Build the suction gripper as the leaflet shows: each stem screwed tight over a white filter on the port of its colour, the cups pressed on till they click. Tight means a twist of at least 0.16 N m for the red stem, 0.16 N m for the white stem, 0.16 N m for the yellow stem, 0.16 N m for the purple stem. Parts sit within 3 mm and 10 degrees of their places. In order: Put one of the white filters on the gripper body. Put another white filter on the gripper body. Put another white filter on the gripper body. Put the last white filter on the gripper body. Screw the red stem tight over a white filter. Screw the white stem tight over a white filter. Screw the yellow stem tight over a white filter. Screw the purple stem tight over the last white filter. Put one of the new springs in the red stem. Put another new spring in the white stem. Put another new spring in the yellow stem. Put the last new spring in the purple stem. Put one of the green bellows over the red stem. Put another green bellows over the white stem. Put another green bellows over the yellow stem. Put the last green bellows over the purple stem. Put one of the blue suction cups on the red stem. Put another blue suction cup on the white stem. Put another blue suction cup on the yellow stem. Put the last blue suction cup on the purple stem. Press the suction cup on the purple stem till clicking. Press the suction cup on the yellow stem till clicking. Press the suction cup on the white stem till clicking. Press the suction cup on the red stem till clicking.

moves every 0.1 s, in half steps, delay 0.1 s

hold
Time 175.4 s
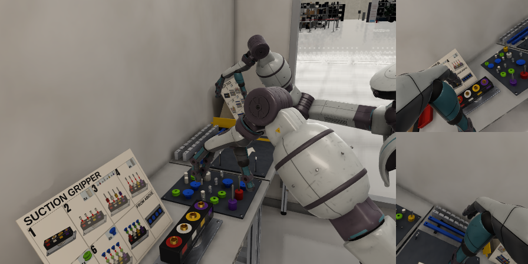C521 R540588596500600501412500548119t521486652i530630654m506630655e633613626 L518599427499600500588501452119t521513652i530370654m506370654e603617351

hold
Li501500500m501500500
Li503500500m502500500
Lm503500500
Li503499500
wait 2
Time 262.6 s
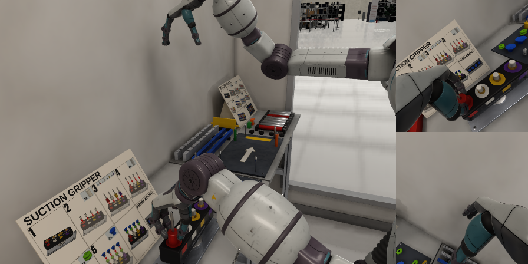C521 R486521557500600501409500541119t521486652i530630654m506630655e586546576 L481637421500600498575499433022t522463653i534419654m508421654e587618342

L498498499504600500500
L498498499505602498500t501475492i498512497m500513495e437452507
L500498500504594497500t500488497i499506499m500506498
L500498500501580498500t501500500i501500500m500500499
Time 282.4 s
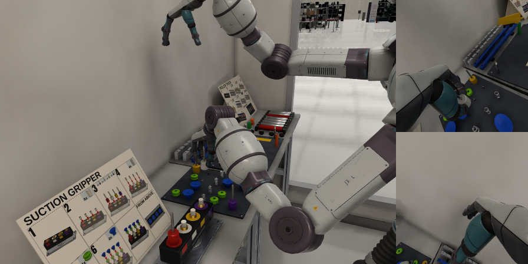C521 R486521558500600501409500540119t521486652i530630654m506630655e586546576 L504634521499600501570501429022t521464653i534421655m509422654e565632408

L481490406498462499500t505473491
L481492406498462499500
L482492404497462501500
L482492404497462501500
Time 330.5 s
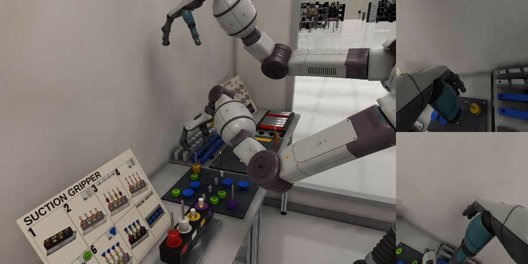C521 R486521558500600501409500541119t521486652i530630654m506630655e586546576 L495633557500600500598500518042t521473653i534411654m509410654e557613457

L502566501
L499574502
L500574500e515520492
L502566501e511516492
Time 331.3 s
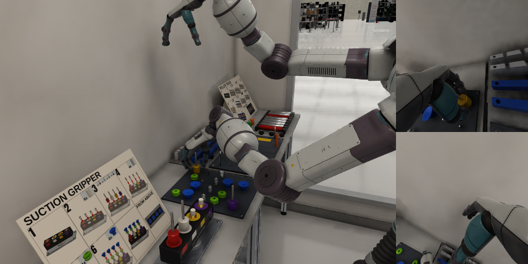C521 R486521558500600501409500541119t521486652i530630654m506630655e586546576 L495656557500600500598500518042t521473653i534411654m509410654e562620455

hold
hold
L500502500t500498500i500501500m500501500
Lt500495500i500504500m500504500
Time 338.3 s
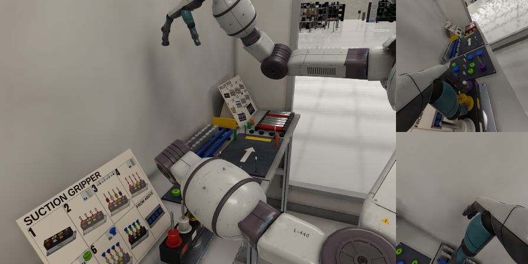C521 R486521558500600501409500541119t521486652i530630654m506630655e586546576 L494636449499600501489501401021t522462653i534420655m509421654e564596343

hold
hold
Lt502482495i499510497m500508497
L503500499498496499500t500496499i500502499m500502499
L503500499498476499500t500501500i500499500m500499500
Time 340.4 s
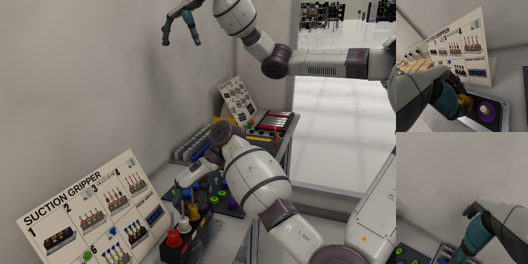C521 R486521558500600501409500541119t521486652i530630654m506630655e586546576 L494636450501600500594499535026t521465654i534419655m509419655e570621363

L500498500t503474492i499512496m500509495
L500498500499506502500t503469489i498514495m500512495
L498498499500522500500t503471490
L496500498500544500500i498514496e508468444
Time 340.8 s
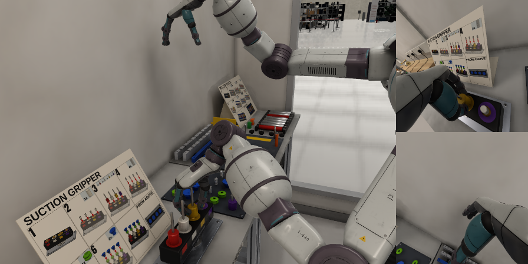C521 R486521558500600501409500541119t521486652i530630654m506630655e586546576 L495636450500600499594500533022t521463653i534420654m509421653e571620361

L496500498502576501500m499511496
L497500496503600499500t504471490
L497500496504608500500
L499500497504604500500
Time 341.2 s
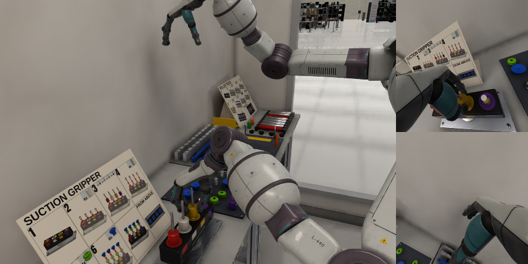C521 R486520557500600501409500540119t521486652i530630654m506630655e586546576 L494636449500600498597500476022t521463653i534420654m508422653e574607343

L498500499504594500500e496416436
L498500499505586498500
L498500499505582498500
L500500500504580497500
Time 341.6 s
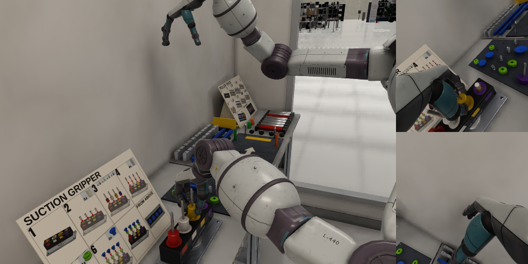C521 R486521558500600501409500541119t521486652i530630654m506630655e586546576 L494636449499600499561500421021t521463653i534420655m508422653e571593334

L500500500504580497500
L500500500504578497500t502484496i498508498m500506498
L502500501501574498500t500499500i500501500m500501500
L502500501500546500500t500501500i500499500m500499500
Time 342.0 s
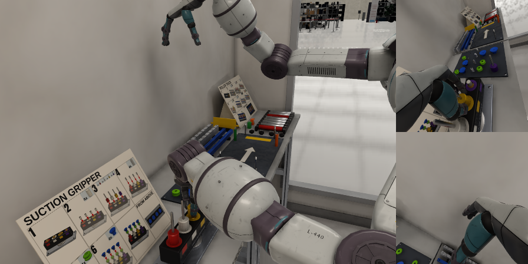C521 R486521558500600501409500541119t521486652i530630654m506630655e586546576 L494636449499600501515501401022t521463653i534419655m508422654e567593338

L502500501500498500500
L501500498498454499500t501500500i500499500m500499500
L501500498498430499500i500499500m500499500e533496465
L501500498500422500500t501501500i500497500m500498500
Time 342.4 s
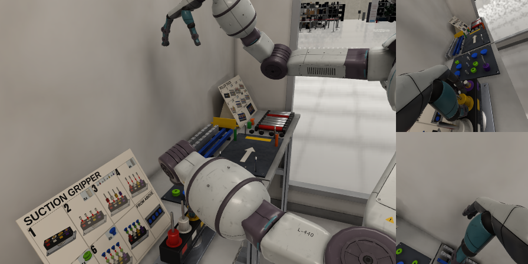C521 R486521558500600501409500540119t521486652i530630654m506630655e586546576 L494637449500600500509500400026t520465653i534418655m508420654e566594339

L500500500499418502500e531504473
L500498500499418502500i500499500m500499499
L501500503499416502500
L499498502498412504500t500501500
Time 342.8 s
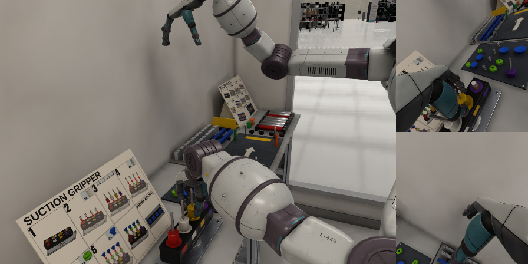C521 R486521558500600501409500541119t521486652i530630654m506630655e586546576 L494637449501600500567499426029t521466653i534416655m508418653e573596335

L499496502498406504500m500500501
L499496502498398504500m501500501
L498498504498390504500t500501500m501499501
L498498504496400505500t500497500i499504500m501501500
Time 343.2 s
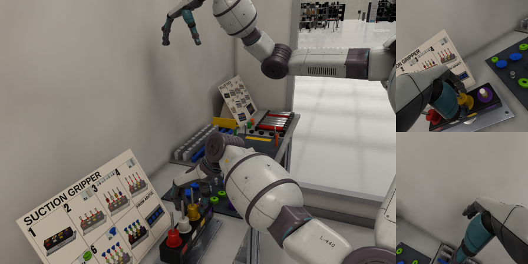C521 R486521557500600501409500541119t521486652i530630654m506630655e586546576 L494637449502600501597499477030t521467653i534416655m508417654e573606342

L498496504496424505500t500495500i499506500m500504500
L497496501496450503500i500506500
L498496499496474503500t500501500i500501499m500504500
L498496499497500501500t501495499i500504499m500501500
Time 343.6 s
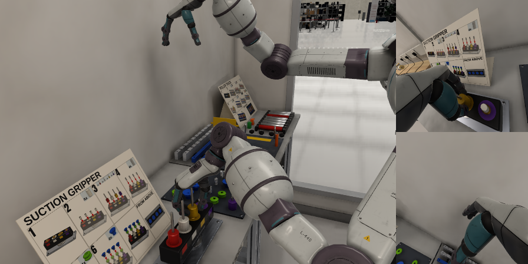C521 R486521558500600501409500541119t521486652i530630654m506630655e586546576 L494637450500600501595499532025t520465653i534420655m509420654e570618359

L498498499497524501500t503483495i499509497m500506497
L498500499499554502500t504472491i498514496m499510495
L499500497502584501500t504469490i498514496m499511495
L499498497503602499500
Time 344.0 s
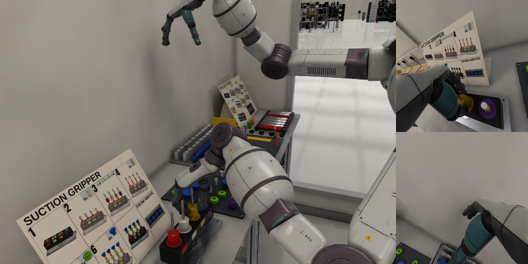C521 R486521558500600501409500540119t521486652i530630654m506630655e586546576 L494637450500600498600500509021t521464653i534422654m509422653e571612350

L499498497504606500500t503472490
L499500497506602501500i497515495e507406419
L499500497506592501500
L498498499505584498500
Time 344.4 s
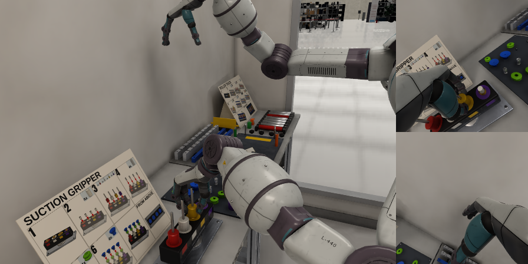C521 R486521557500600501409500541119t521486652i530630654m506630655e586546576 L494637449499600498579500438021t522462653i534421655m508421653e572595334

L498498499504580497500
L498498499504578497500
L498498499503578499500t502474491
L500498500503576499500t501488497i499507498m500505498
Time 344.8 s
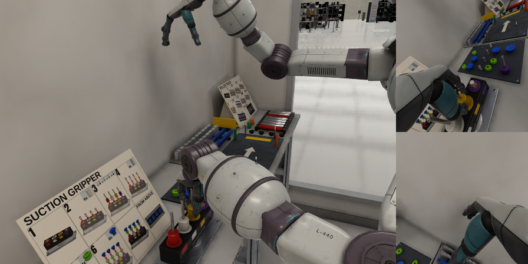C521 R486521558500600501409500541119t521486652i530630654m506630655e586546576 L494637449499600499539500408021t522462653i534421655m508421653e570591334

L500498500501570498500t500501500i500501500m500501500
L500498500501536498500i500499500m500499500
L500500500499488497500t500501500
L501500498498448499500i500499500m500499500
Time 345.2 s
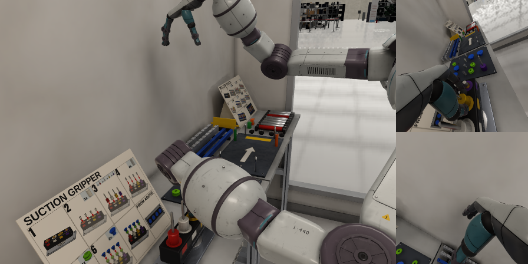C521 R486521558500600501409500541119t521486652i530630654m506630655e586546576 L494637449500600501497501400025t522465653i534419655m508420654e565593340

L503498499499428502500t500501500i500499500m500499500e534492463
L503498499499420502500t501502500i500497500m500498500
L500500500500420500500m500498499
L499500502501420503500i499498499
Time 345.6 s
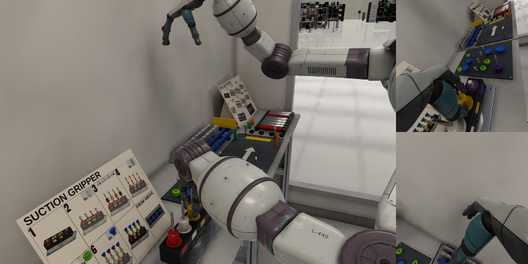C521 R486520557500600501409500540119t521486652i530630654m506630655e586546576 L494637449500600500539499408028t522466653i534417655m508418654e570592335

L499500502501420503500i499500500
L501498503499416502500t500501500m500500501e508550524
L500498500497410501500t499501500
L501500503496402503500m501500501
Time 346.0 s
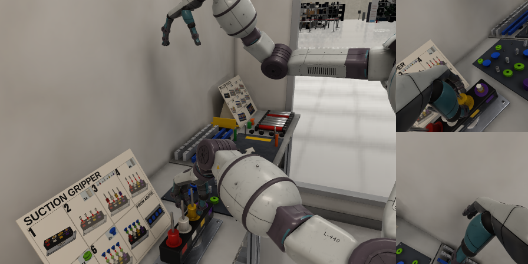C521 R486521558500600501409500541119t521486652i530630654m506630655e586546576 L494636449501600501584500445030t522467653i534416655m508417653e573597335

L496496503496394503500
L498498504496402503500t500497500i500501499m501502500
L500498504495422502500t500496500m500504500
L501498503495450502500t500499500i500501500m500504500
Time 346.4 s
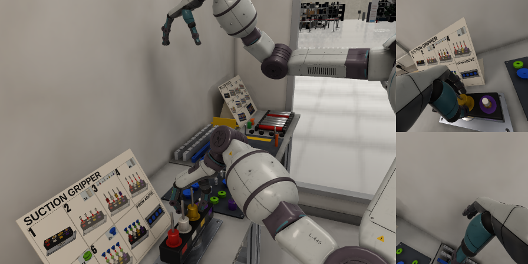C521 R486521558500600501409500541119t521486652i530630654m506630655e586546576 L494636449501600502599499513030t521467653i533416655m509417654e570613352

L499498502496476503500t501501500i500499500m500504500
L500500500497500501500t501495499i500501500m500501499
L500500500497524501500t502484497i499506499m499505498
L498500499500554500500t502483496i499507499m499506498e511458436
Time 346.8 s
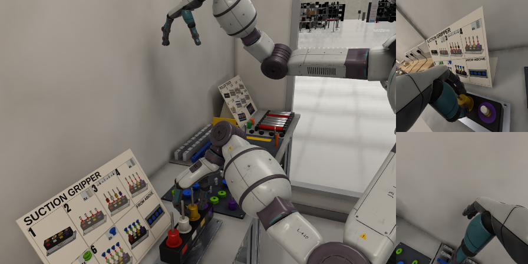C521 R486521558500600501409500541119t521486652i530630654m506630655e586546576 L494636450500600500594500534028t521467653i533417654m509421654e568617360

L499500497500586500500t501486497i500504499
L497500496503602499500t501484495i500505498m500507497
L497500496504604500500t501481495i499506498m500508497
L499500497504598500500t501478493i499509497m500510496e508412424
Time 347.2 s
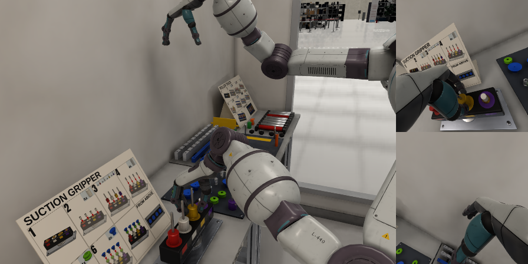C521 R486521557500600501409500540119t521486652i530630654m506630655e586546576 L494637449500600498596499471023t522464653i534419654m508422654e572602340

L498500499504590500500t501476492i498510497m500511496
L498500499505582498500t501474491i499511497m500512495
L498500499505578498500
L498500499504578497500t501475491
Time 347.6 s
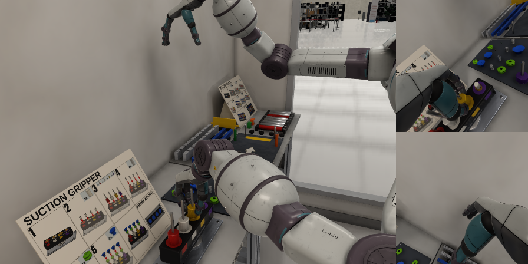C521 R486521558500600501409500541119t521486652i530630654m506630655e586546576 L494637449499600498565499424022t522463653i533419654m509422654e571591333

L500500500504578497500i498511497
L500500500504576497500t500486496i499506498m500507497
L500500500501572498500t500499500i500501500m500501500
L502500501501546498500t501501500i500499500m500501500
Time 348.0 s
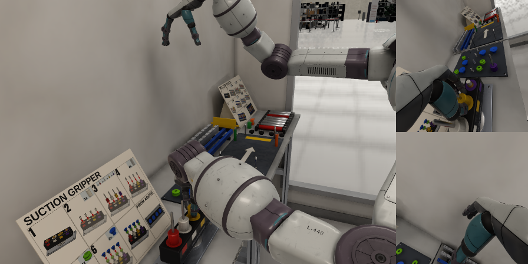C521 R486521558500600501409500541119t521486652i530630654m506630655e586546576 L494637449499600500515500401022t521462652i534419654m509421654e567590337

L502500501501498498500t501501500m500500499
L502500501498456499500t501500500i500499500m500499500
L503500499498432499500t501500500i500499500
L501498498500424500500i500499500m500499500e531492464
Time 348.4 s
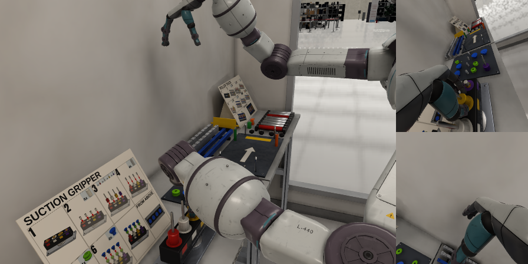C521 R486521558500600501409500540119t521486652i530630654m506630655e586546576 L494637449500600500509500400026t522465653i534418654m509419654e566591338

L500500500499422502500
L499500502499420502500
L499498502501420503500
L500498500501416503500m500501500
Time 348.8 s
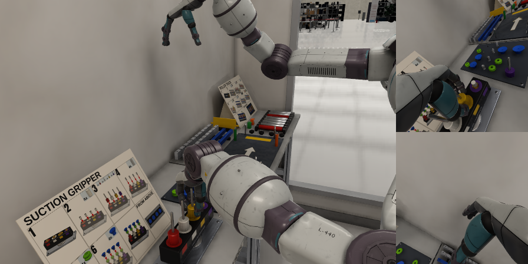C521 R486521558500600501409500541119t521486652i530630654m506630655e586546576 L494637449501600500566499425027t522465653i534417654m509418654e571592333

L499498502498410504500t499500500
L498496504498404504500i500501500
L500498504496396503500
L498498504496396503500t500501500m500501500
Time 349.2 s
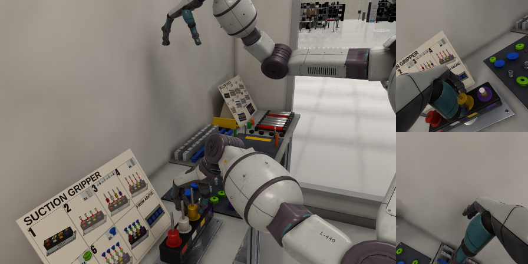C521 R486521557500600501409500541119t521486652i530630654m506630655e586546576 L494637449501600501598499481027t521466653i534417654m509419654e570605344

L498496504496412503500i500503500m500504500
L498496504496438503500
L499498502496468503500i500503500m500504500
Li500503500m500499500
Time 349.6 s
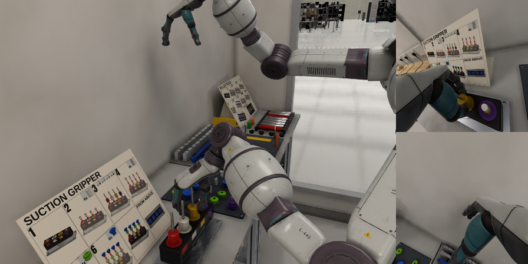C521 R486521558500600501409500541119t521486652i530630654m506630655e586546576 L494637449500600501595499532027t521467653i534419654m509421654e568615357

L500498500497498501500i500503500
Lt501493499i499501500m500503499
Lt501483496i498506498m499509497
L500500500500506500500t501486497i499505498m500507498
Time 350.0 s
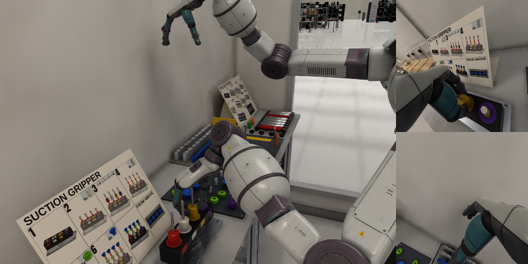C521 R486521557500600501409500541119t521486652i530630654m506630655e586546576 L494636449500600500593500537026t521467653i534420655m509421654e567615359

L500500500500522500500t501485496i499506498m500506498
L500500500500544500500t502483495i499507498m500507497
L499502497502576501500t502480495i499509498m499509497
L499502497503600499500t502478493i499510497m499510496
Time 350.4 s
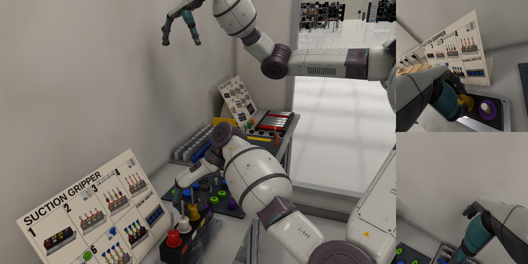C521 R486521558500600501409500540119t521486652i530630654m506630655e586546576 L494637450500600499599500514023t521465653i534421654m509423654e569610349

L501500498503608499500t502475492i498512496m500511495e522410401
L500502500505604498500t502474491i498513496m500512495e509402418
L500500500505594498500i498514496
L501500498505584498500
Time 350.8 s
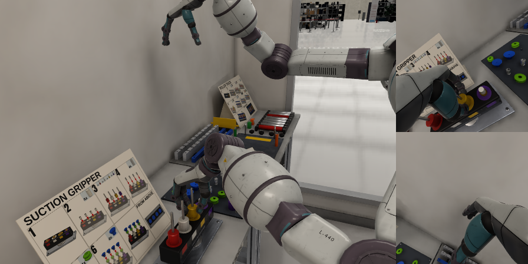C521 R486520557500600501409500540119t521486652i530630654m506630655e586546576 L494637449499600498586500450022t522464653i534420654m509423654e571596336

L501500498505578498500t501475492
L502500501504576497500
L502500501504578497500
L502502501501578498500t501483495i498509497m500508497
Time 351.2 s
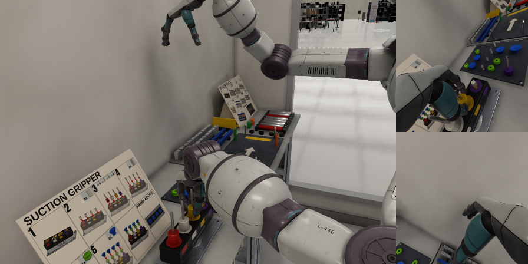C521 R486521558500600501409500541119t521486652i530630654m506630655e586546576 L494637449499600500538500407021t521463652i534420654m509423654e568588334

L503502499501574498500t501496499i500502499m500502499
L503500499501554498500t501500500i500499500m500499500
L503500499499508497500t501501500
L503500499498462499500i500499500
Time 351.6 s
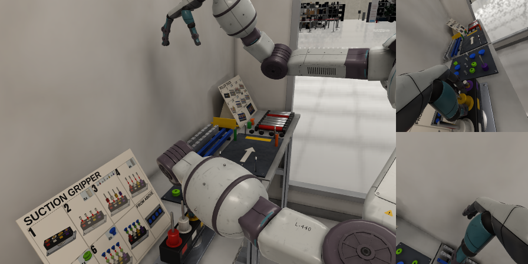C521 R486521558500600501409500541119t521486652i530630654m506630655e586546576 L494637449499600501494501400025t521465653i535419654m508421654e564590340

L503500499498434499500t501500500i500499500m500499500
L503500499500424500500t501502500i500497500m500498500e531490464
L501500498499422502500i500498500
L500500500499420502500t500501500i500499500m500500499
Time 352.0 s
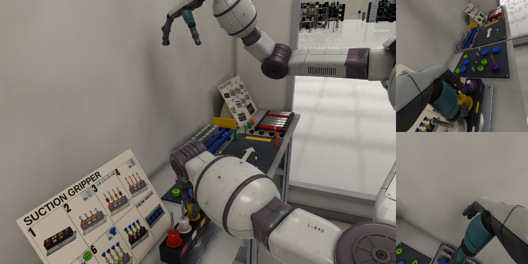C521 R486520557500600501409500540119t521486652i530630654m506630655e586546576 L494637449501600500539500408029t522466653i535417654m508418655e569588333

L497498501499420502500
L499498502499418502500m500501499
L499498502498412504500e505556531
L499496502498406504500m500499500
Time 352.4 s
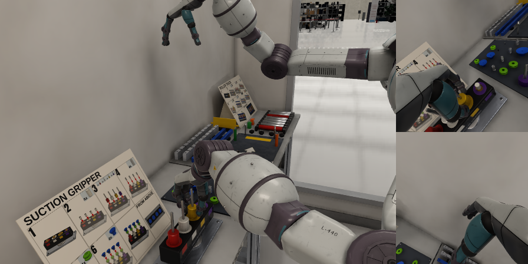C521 R486521557500600501409500541119t521486652i530630654m506630655e586546576 L494637449501600500583499445029t522467653i535417654m508418654e571594335

L499498502498396504500
L498498504496392503500i499501500m501500501
L497496505496410503500t499497501i499500500m501503501
L498496504496436505500
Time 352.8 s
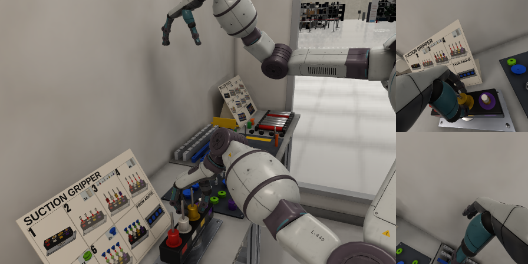C521 R486521557500600501409500541119t521486652i530630654m506630655e586546576 L494637449501600501599498514029t522467653i534417654m509418654e568611352

L499496502496464503500t499496500m500505500
Lt500501500m500506500
L498498499497512501500t502489497i499504499m499505498
L498500499499538502500t503478494i499509498m499510495e504468455
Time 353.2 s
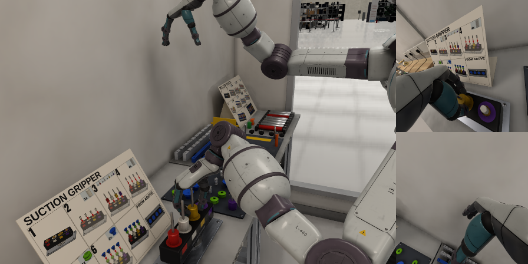C521 R486521558500600501409500541119t521486652i530630654m506630655e586546576 L494637450500600501594499535027t521466654i534417654m510420655e567614358

L500500500499570502500t503469489i498513496m499513493
L499498497502596501500t502471490i499511497
L497498496504606500500m499513494
L498498499504604500500e515404416
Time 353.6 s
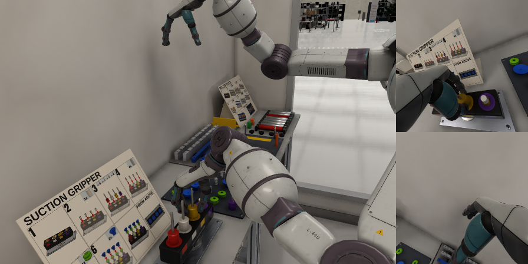C521 R486520558500600501409500540119t521486652i530630654m506630655e586546576 L494637449500600498598500480021t522462653i534420654m509422654e570600340

L498498499504594500500i498511497
L498498499505584498500
L498498499505578498500
L498498499505576498500
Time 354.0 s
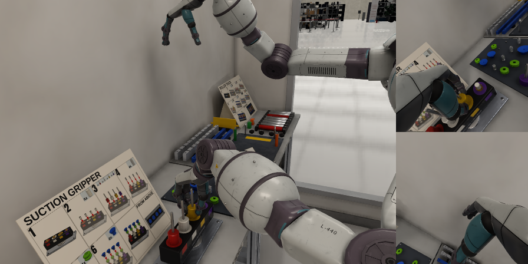C521 R486521558500600501409500541119t521486652i530630654m506630655e586546576 L494637449499600498564499424021t522462653i533420654m508422654e570587332

L500498500505574498500
L500498500503574499500t500477492i499510497m500512495
L500498500501572498500t500490498i500504499m500505498
L502498501501566498500t500501500i500499500m500501500
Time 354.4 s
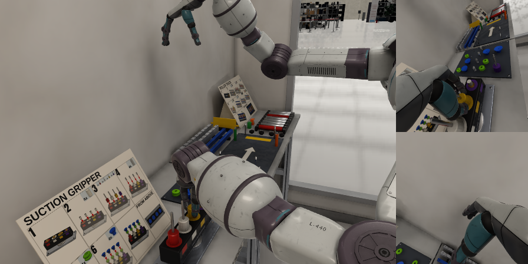C521 R486521557500600501409500541119t521486652i530630654m506630655e586546576 L494637449499600500522500403021t522462653i533419654m508421654e567587335

L502498501501528498500m500500499
L502498501500480500500t501501500m500499500
L501498498498444499500i500499500
L503500499498430499500t501501500i500498500m500498500
